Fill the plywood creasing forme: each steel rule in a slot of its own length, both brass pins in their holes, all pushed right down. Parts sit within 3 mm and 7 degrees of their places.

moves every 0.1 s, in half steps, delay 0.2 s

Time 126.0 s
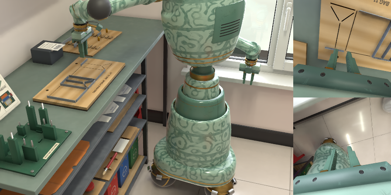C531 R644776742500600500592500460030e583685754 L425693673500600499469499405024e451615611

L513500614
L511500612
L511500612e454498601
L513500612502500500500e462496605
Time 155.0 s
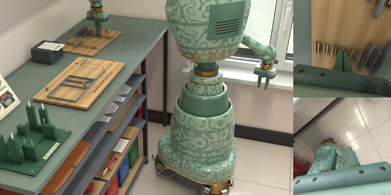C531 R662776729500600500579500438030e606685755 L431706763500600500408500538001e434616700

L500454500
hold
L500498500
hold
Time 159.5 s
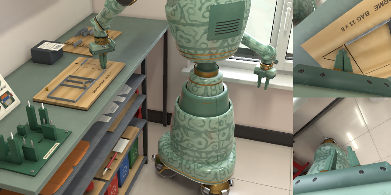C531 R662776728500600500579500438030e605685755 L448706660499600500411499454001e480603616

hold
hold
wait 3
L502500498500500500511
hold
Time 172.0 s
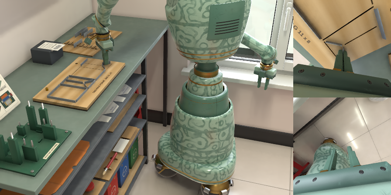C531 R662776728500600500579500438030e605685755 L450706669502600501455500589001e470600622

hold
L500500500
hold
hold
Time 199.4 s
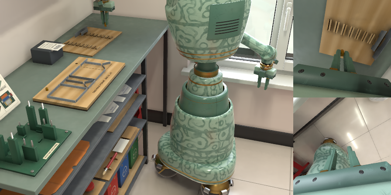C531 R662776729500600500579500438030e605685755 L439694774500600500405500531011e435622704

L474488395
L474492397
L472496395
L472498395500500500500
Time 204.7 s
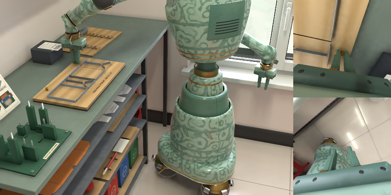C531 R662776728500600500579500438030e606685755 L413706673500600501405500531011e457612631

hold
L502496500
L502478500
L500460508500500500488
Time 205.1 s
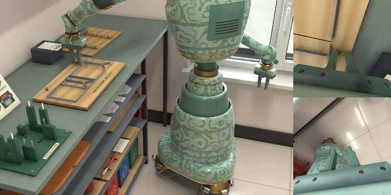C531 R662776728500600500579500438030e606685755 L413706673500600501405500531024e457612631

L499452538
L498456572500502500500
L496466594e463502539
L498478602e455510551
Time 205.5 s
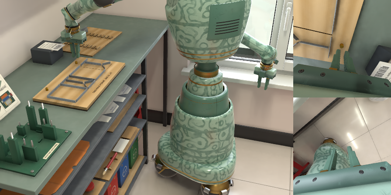C531 R662776728500600500579500438030e606685755 L413697681500600501405500532012e456609633

L498486604500502500500e453510559
L498490604
L496494604500502500500
L496496604500502500500
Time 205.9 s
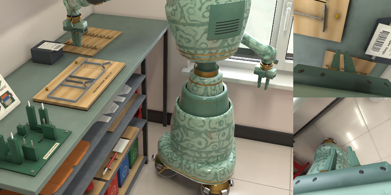C531 R662776728500600500579500438030e606685755 L412694700500600500406500533012e448611641

L496498604500504500500
L498498604
L498498604
L496500602502502500500
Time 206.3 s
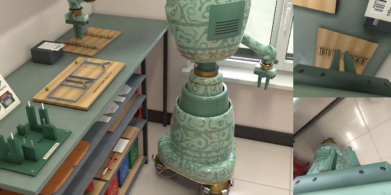C531 R662776728500600500579500438030e605685755 L411693724500600500406500535012e437614662

L496500604
L498502602500502502500e488508598
L498504604500504502500
L496506604
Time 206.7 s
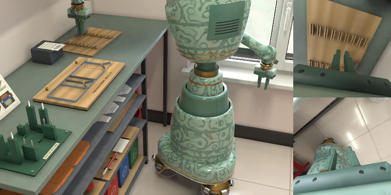C531 R662776728500600500579500438030e605685755 L410694746501600500407501536012e434617681

L496514602
L496520594500502502500
L498526572
L499526544
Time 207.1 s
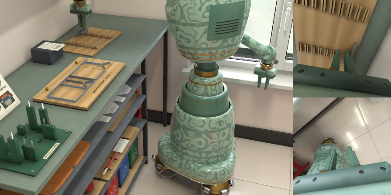C531 R662776729500600500579500438030e606685755 L409696767500600500407501538012e435621704

L498516518
L498506504
hold
hold
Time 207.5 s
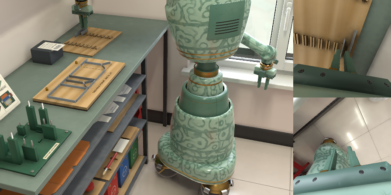C531 R662776729500600500579500438030e606685755 L409700773500600500408500538012e438623711

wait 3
L500498498
hold
hold
L500504498
L500520498
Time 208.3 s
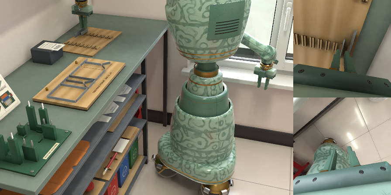C531 R662776728500600500579500438030e606685755 L409700773500600500408500538012e437623711

L500536498
L502530500
hold
hold
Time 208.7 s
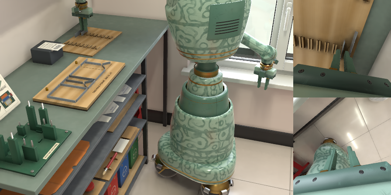C531 R662776728500600500579500438030e606685755 L408705773500600500408500538012e438626712

L500498500500500500488
hold
hold
hold
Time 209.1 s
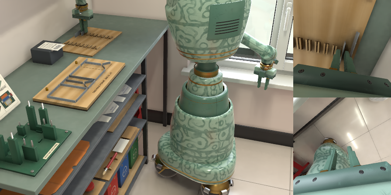C531 R662776728500600500579500438030e606685755 L408706773500600500408500538001e438626712

L502494498
L500466498
L500442500
L500452500
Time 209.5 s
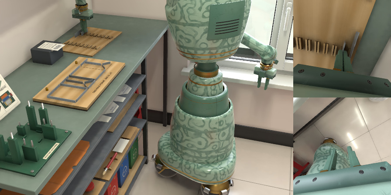C531 R662776729500600500579500438030e606685755 L409705773500600499408500538001e438625711

hold
hold
hold
hold
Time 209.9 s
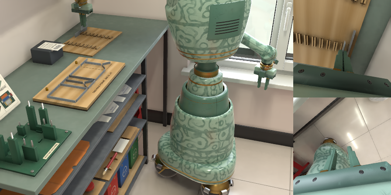C531 R662776728500600500579500438030e606685755 L409697773500600500408500538001e437622710

hold
L502498500
hold
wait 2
L508484480e491482472
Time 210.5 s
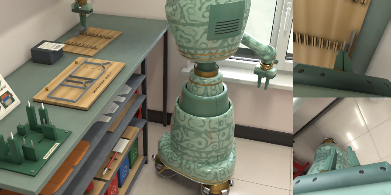C531 R662776729500600500579500438030e606685755 L409697773500600500408500538001e437622710

L517470456
L528466427
L536474411500498498500
L538484401
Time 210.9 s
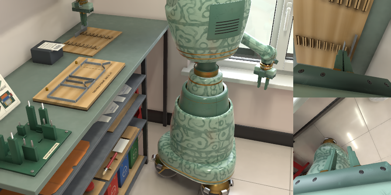C531 R662776728500600500579500438030e606685755 L412693765499600500408499538001e434618699

L538488401500498498500
L540492399500498498500
L540492401500498498500
L540496399500498498500
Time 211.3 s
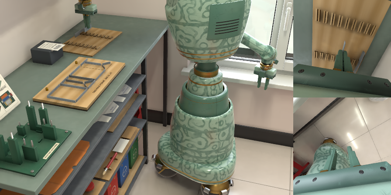C531 R662776728500600500579500438030e606685755 L420690745500600500407500536001e434616677

L540498399
L540498399500498500500
L540498399e542492403
L540500399500498498500e550494407
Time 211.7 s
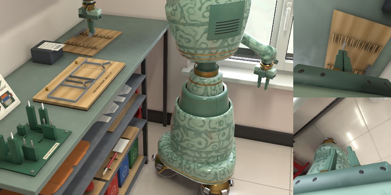C531 R662776728500600500579500438030e606685755 L429689725500600501406499535001e440613656

L540502401500498498500e558492407
L540502399e566488410
L540502401500498498500e572486416
L540504401e580486420
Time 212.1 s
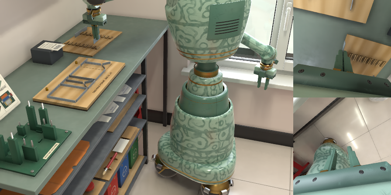C531 R662776729500600500579500438030e606685755 L437690704500600502406499534001e452611636

L538506401500498500500e588486426
L538510401500498500500e594488432
L540512403e599484440
L540520405500498498500e587468458
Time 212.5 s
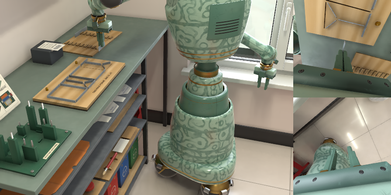C531 R662776728500600500579500438030e606685755 L445691683500600502405500532001e471608621

L536526409e569450474
L526530429e538456491
L517530456e510474500
L508520480e498488502
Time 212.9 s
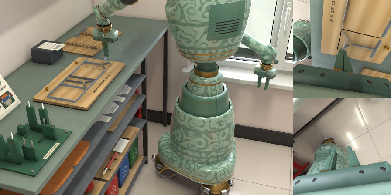C531 R662776728500600500579500438030e605685755 L453696666501600503405500532001e486601615

L502508494
hold
hold
hold
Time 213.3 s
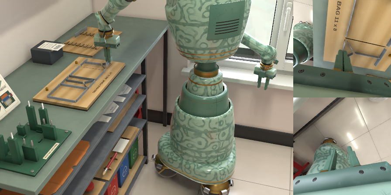C531 R662776728500600500579500438030e606685755 L454699663501600502405500532001e485599615

hold
L500502500
L500506500
L498510500e486498506
L498510500e484496508
L500512500e486498506
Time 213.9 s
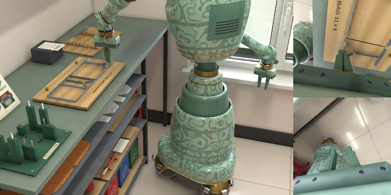C531 R662776728500600500579500438030e606685755 L454700663501600502405500532001e484599615

L502512500e490502504
L500510500e490504504
L500510500498500500500e488502504
L500510502496500502500e482500508
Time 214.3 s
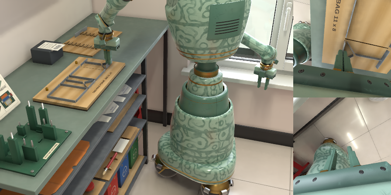C531 R662776728500600500579500438030e606685755 L454702663501600502405501532001e482599616

L500512500496500502500e480498510
L500510500e480498510
L500510500498500500500e482498508
L502510498e486498508
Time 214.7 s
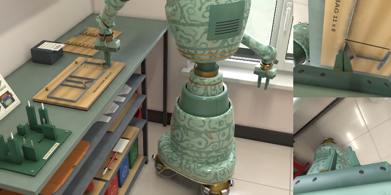C531 R662776728500600500579500438030e606685755 L454705663500600500405500532001e478599618

L502506500
L500500500e502502498
hold
hold
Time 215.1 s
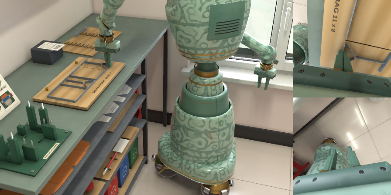C531 R662776728500600500579500438030e605685755 L454705663500600500405500531001e477599619

hold
hold
hold
L502500500500500500511
hold
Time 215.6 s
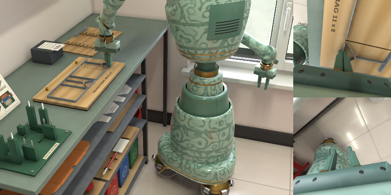C531 R662776728500600500579500438030e606685755 L454705663500600500405500531001e477599619

hold
hold
L500488500
L500470500e498460508
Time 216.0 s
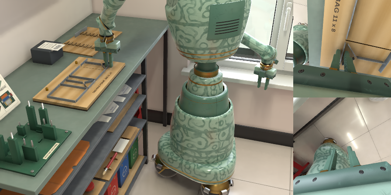C531 R662776728500600500579500438030e606685755 L454706663500600500405500531012e477599619

L492456518e484454520
L479454552e465470527
L466462579e447496535
L460474591500502500500e433512542
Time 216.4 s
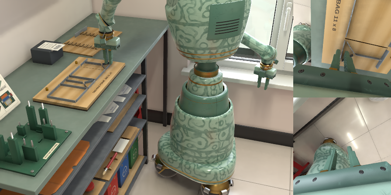C531 R662776728500600500579500438030e606685755 L453700664500600499405500531012e476593620

L458484595e429524546
L460488597502502500500e429526554
L458490597e433532558
L458494597e437536559
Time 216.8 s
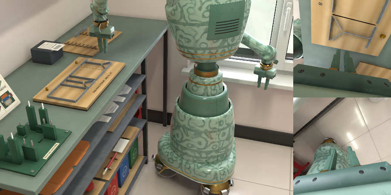C531 R662776728500600500579500438030e606685755 L444694685500600499405501532012e459596632

L458496597500502500500e441540561
L460496595
L460496595500502502500
L460498595502502502500
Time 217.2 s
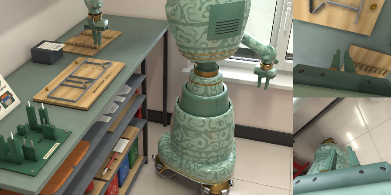C531 R662776728500600500579500438030e606685755 L435693705501600499406501534012e446604645

L458498597
L458500595500502500500
L458500595500502502500
L458500595502502502500
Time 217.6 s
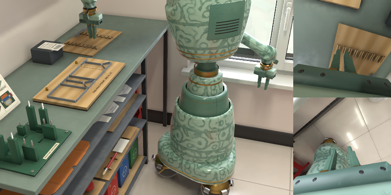C531 R662776728500600500579500438030e606685755 L426693725501600500406501535012e438613661

L458500595502502502500
L458504595500502502500e490530594
L458506595500502502500
L456506595
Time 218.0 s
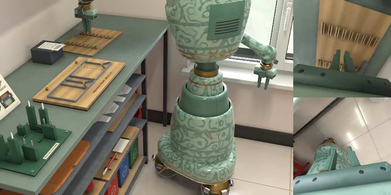C531 R662776728500600500579500438030e606685755 L417693745501600500407501536012e434621680

L458510593502502502500
L458516595
L462522581500502502500
L473526557
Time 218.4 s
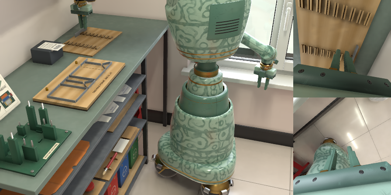C531 R662776728500600500579500438030e606685755 L408695765501600500407501537012e436626703

L483522530
L490512510
hold
hold
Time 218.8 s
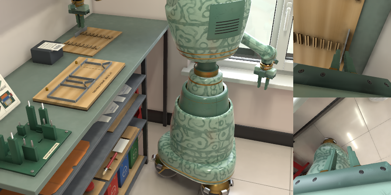C531 R662776729500600500579500438030e606685755 L404700775502600500407502538012e441629716

hold
hold
hold
L498498498
hold
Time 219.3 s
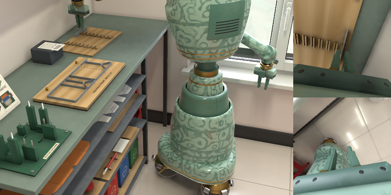C531 R662776729500600500579500438030e606685755 L403700775500600500407500538012e441630716

hold
hold
L500520500
L500538500
L502532502500502500500
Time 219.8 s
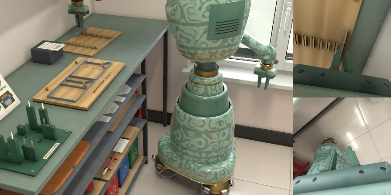C531 R662776728500600500579500438030e606685755 L403700775500600500407500538012e441630716

hold
hold
L500498498500500502488
hold
